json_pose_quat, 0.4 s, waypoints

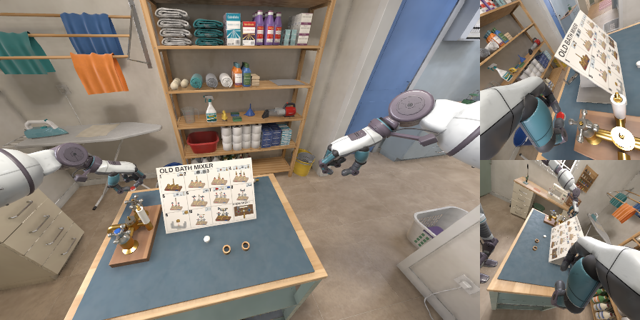R 473 -419 343, 0 0 -100, 32 95 0, 13, tips 24 35 134, 26 82 136, 9 54 93. L 708 364 182, 0 1 -100, -62 79 1, 5, tips 24 -40 133, 27 -74 135, 8 -56 79. Base. Camera 123 -16 707, 79 -15 -59, -18 -98 0
{"right": {"position": [0.473, -0.419, 0.343], "rotation": [0.000, 0.164, 0.986, -0.001], "gripper": 0.013, "thumb": [0.024, 0.035, 0.134], "index": [0.026, 0.082, 0.136], "middle": [0.009, 0.054, 0.093]}, "left": {"position": [0.708, 0.364, 0.182], "rotation": [0.001, -0.326, 0.945, 0.005], "gripper": 0.005, "thumb": [0.024, -0.040, 0.133], "index": [0.027, -0.074, 0.135], "middle": [0.008, -0.056, 0.079]}, "base": [0.000, 0.000, 0.000]}

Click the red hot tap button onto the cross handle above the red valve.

{"right": {"position": [0.473, -0.418, 0.343], "rotation": [0.001, 0.163, 0.987, -0.003], "gripper": 0.014, "thumb": [0.024, 0.034, 0.134], "index": [0.026, 0.083, 0.136], "middle": [0.008, 0.054, 0.093]}, "left": {"position": [0.667, 0.359, 0.178], "rotation": [-0.004, -0.343, 0.939, 0.002], "gripper": 0.000, "thumb": [0.025, -0.047, 0.130], "index": [0.028, -0.070, 0.132], "middle": [0.009, -0.055, 0.080]}}
